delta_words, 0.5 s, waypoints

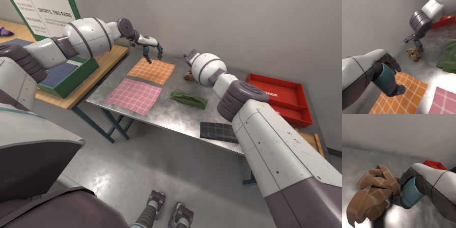R 233 650 736, 2 100 1, 90 -2 43, 30, tips 21 33 153, 30 83 154, 6 83 154. L -110 488 753, 12 99 7, -85 14 -51, 49, tips 21 -23 153, 30 -93 155, 6 -93 155. Base. Head 24 57. Camera 671, 0 84 54, 100 0 0

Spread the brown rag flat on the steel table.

R down 2 tipaway 0 close 30t502529491i500480495m500489497 L right 0 open 1t500500500i500500500m500500500 E500500
